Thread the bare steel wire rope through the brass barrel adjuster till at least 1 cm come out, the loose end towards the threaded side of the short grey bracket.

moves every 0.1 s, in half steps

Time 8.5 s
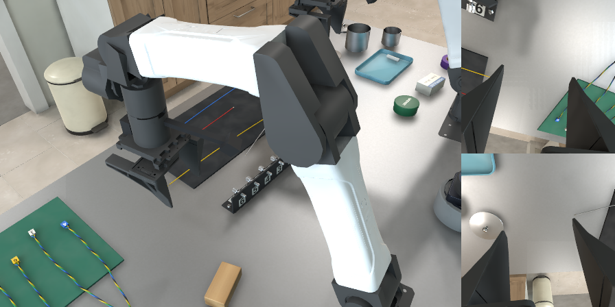C542 R560626495500600500444500417075 L477625371501600500444500417075

R500500500500500500460
R490504495500490500460
R477510486500476500460
R463518479500458500464
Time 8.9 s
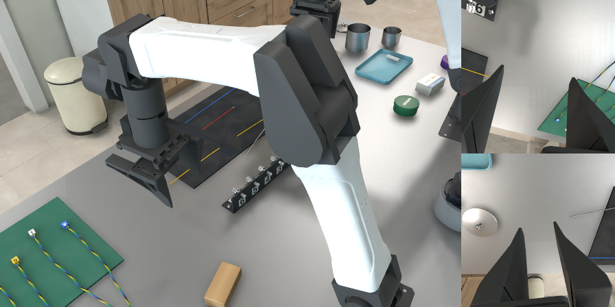C542 R557627493500600500453500412035 L477625371501600500444500417075

R451526471500444500500
R447530467500434500500
R448532466500430500500
R451532466500430500500
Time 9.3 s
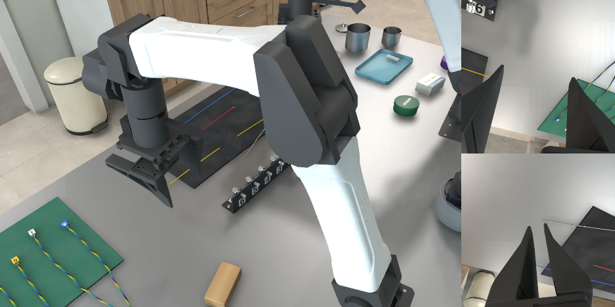C542 R547632487500600500493500400015 L477625371501600500444500417075

R454534466500430500500
R455534467500430500500
R457534469500430500500
R462534472500430500500
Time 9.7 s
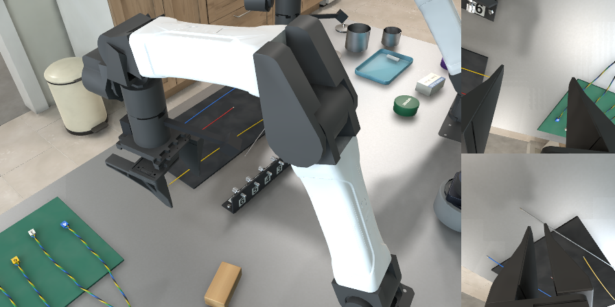C542 R539639481500600500538500408015 L477625371501600500444500417075

R466534474500430500500
R469536477500430500500
R472536477500430500500
R477534480500438500500
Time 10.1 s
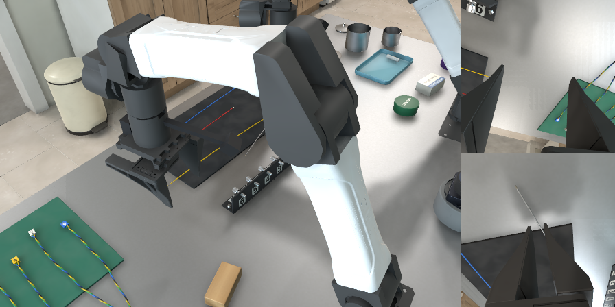C542 R533645477500600500575500434015 L477625371501600500444500417075

R483528483500446500500
R488520489500464500500
hold
R497504497500494500500
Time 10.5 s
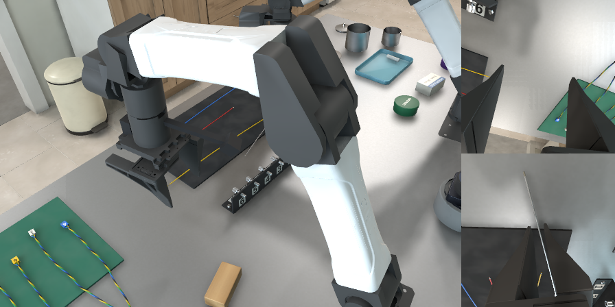C542 R531648475500600500587500451015 L477625371501600500444500417075

hold
hold
R497506500503500500500
R496514498506500500500
R495518497508502501500
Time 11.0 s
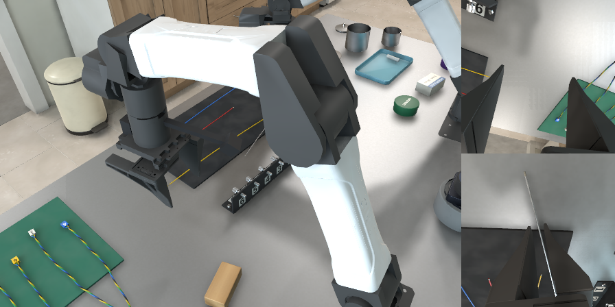C542 R531649475500600501587501451015 L477625371501600500444500417075

R497518497
R499518498
R499520498
R499518498
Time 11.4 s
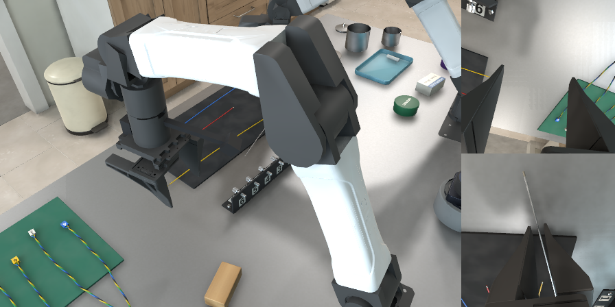C542 R531653474500600504587502450015 L477625371501600500444500417075

hold
hold
R502504499500500500485
hold
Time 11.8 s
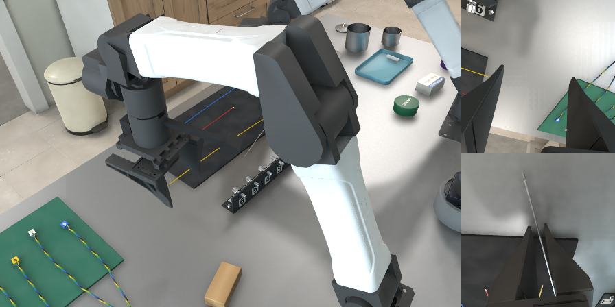C542 R530654474499600504587502450013 L477625371501600500444500417075

hold
hold
R502502499
R502492499
R502480496496502501500
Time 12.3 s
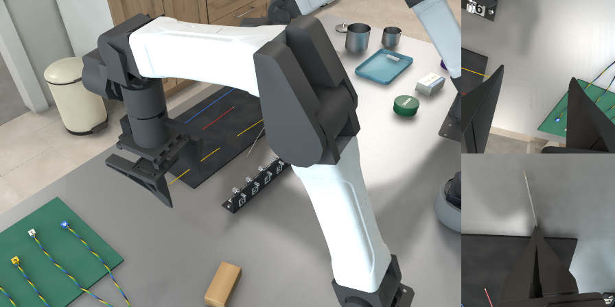C542 R531653474500600504587502450000 L477625371501600500444500417075

R502462490490504506500
R502450485484506512500
R505448482479510513500
R507454481478510514500
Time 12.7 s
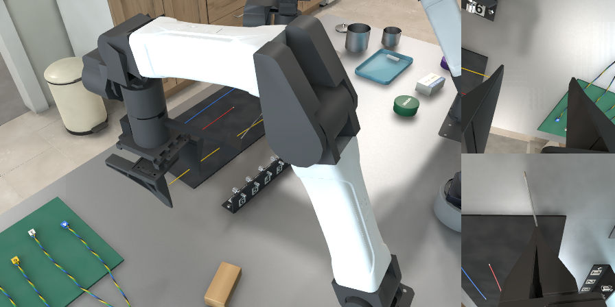C542 R531644472492599493584503446000 L477625371501600500444500417075

R505470485484508509500
hold
hold
hold
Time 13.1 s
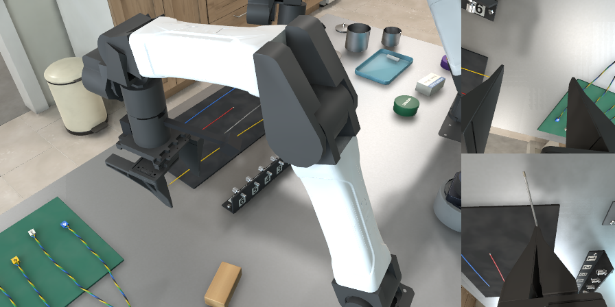C542 R532642470490599488583502444000 L477625371501600500444500417075

R503498495498516501500 L512504514503514503500
R504496489495534504500 L525506529505530506500
R505496485494550505500 L535508543508544509500
R504494483494556505500 L542506551509550511500
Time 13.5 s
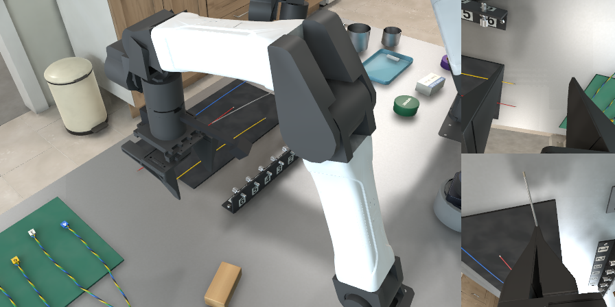C542 R533641468485598489568502426000 L482627377497600504429501430075

R504494483494560505500 L545506554511554509500
R504496483497562505500 L549506556511556509500
R504496483497562505500 L550508557512558508500
R502498485498562504500 L550510557512556505500
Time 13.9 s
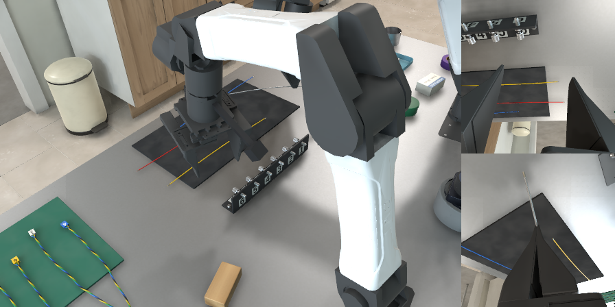C542 R533640465478597494533502406000 L491628387495599513408500460075

R502498487497562503500 L550512554514556504500
R504500489498564501500 L552512553514556504500
R505500490498564501500 L552510550515556502500
R503502492500562500500 L551510551514556501500
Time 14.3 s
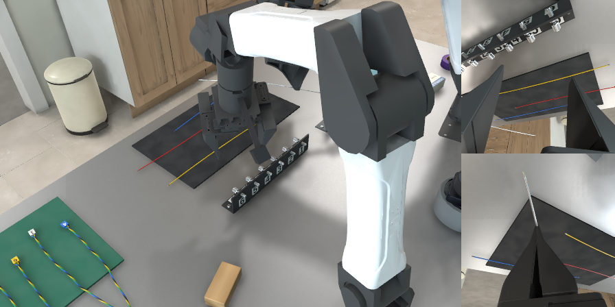C542 R534641463477597502492501400000 L500630397500597524400501496075

R503502492500562500500 L549510553516556500500
R502502493499562498500 L550512554516556500500
R502502493497562497500 L550512557514556498500
R503504492497560497500 L550512557514556495500
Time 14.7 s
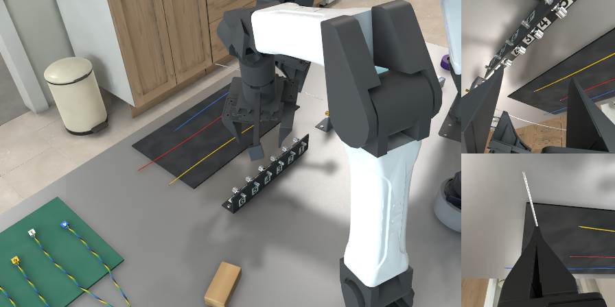C542 R535641462481598510453500412000 L510632407511594531405500533075

R506504495497556497500 L550510554513556494500
R506504495497546497500 L551510551513556494500
R511506488497528497500 L551510551512556492500
R517506485 L551512551512556492500
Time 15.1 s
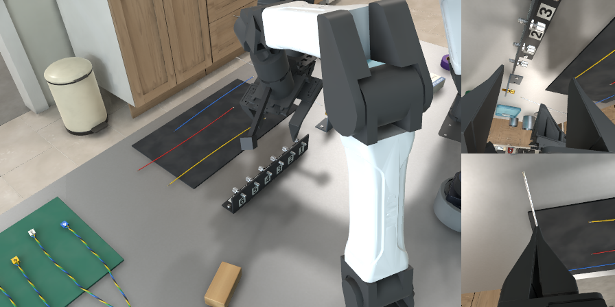C542 R536642460486598513432500427000 L519634417527591531424500565075

R515504490 L544510544511548491500
R508502493 L536508535509538492500
L523504523503524495500
hold
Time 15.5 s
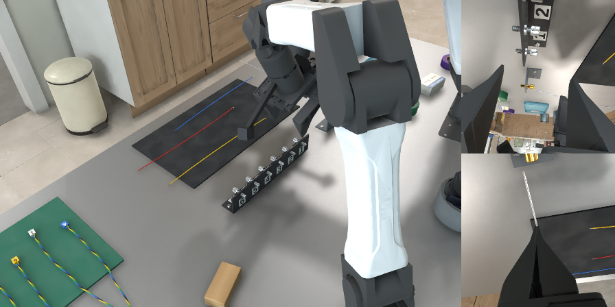C542 R538642459486598513432500427000 L525635423537588528440500580075

hold
R498498501
hold
R493502495
R491504489
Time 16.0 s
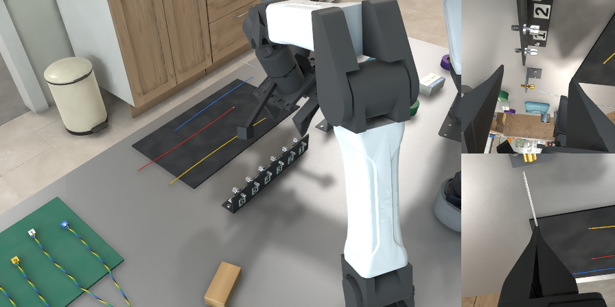C542 R537643458486598513432500427000 L525635423537588528440500580075

R494506490
hold
hold
R500502500
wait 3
R500502497
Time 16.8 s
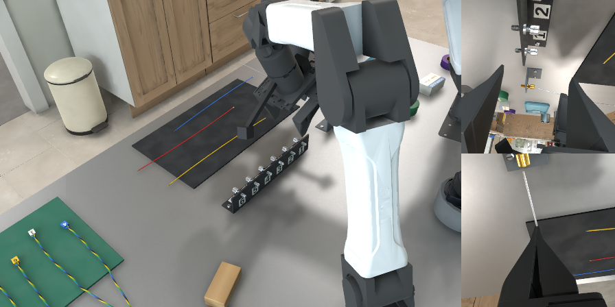C542 R537643457486598513432500427000 L525635423537588528440500580075

R500502494
R502500493
R505498493
R508496493
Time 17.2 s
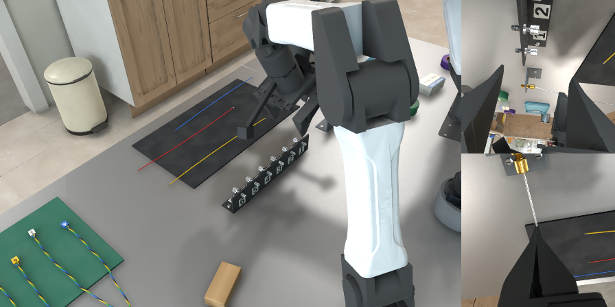C542 R538643456486598513432500427000 L525635423537588528440500580075

R509496492
R511498491
R511500491
hold
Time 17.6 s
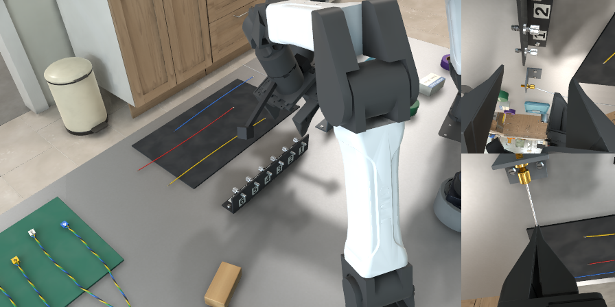C542 R539643454486598513432500427000 L525635423537588528440500580075

hold
hold
R507506496492504491500
R513512491485506483500
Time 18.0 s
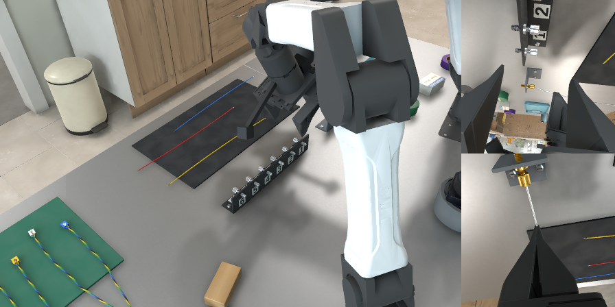C542 R540644454488599511431500428000 L525635423537588528440500580075

R521516484482506479500
R528514481482506479500
R531510475485504483500
R532506472491502489500
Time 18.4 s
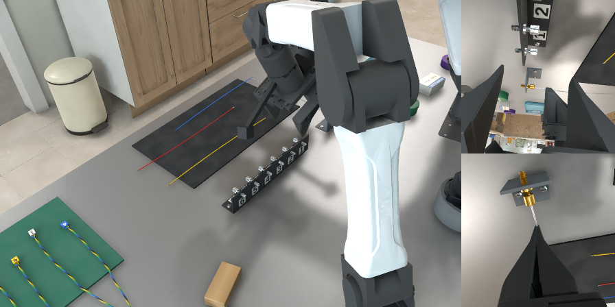C542 R544646450499600501429500430000 L525635423537588528440500580075

R527504476
R524502482
R515500490
hold
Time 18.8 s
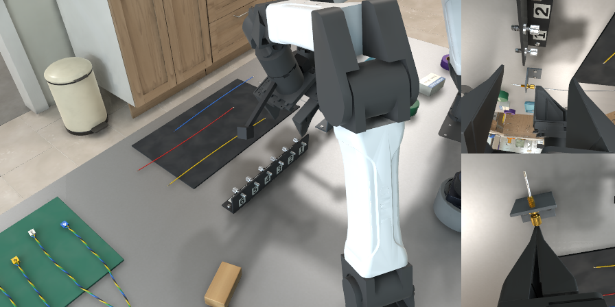C542 R548647448501600500429501430000 L525635423537588528440500580075

R502498496499500498500
hold
hold
R502500499500500500524
hold
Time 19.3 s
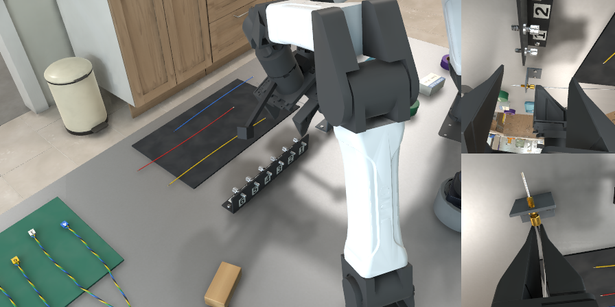C542 R548647447501600500429501430017 L525635423537588528440500580075

R502500499
hold
R502496499
R500486500
R499472498503500503500
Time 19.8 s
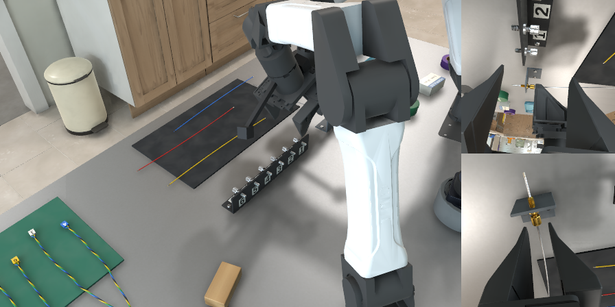C542 R548646448501600500429501430024 L525635423537588528440500580075

R503452495505500506500
R508434491507500508500
R515432487507500508500
R518440484505500506500
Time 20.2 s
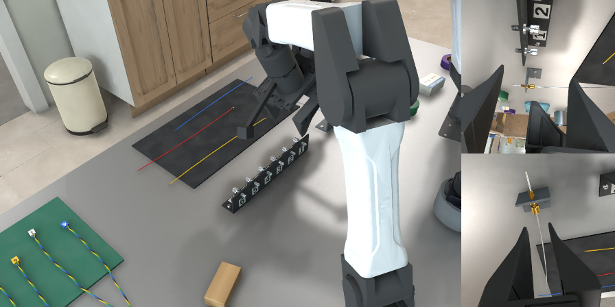C542 R549635446497600504429500430024 L525635423537588528440500580075

R515462487
R508482493
hold
hold
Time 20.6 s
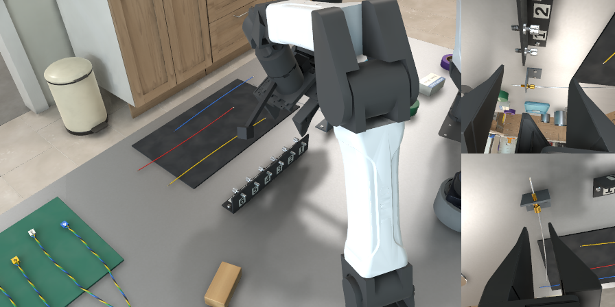C542 R551631444495600505429500430024 L525635423537588528440500580075

hold
R501498502501502502500
hold
hold
hold
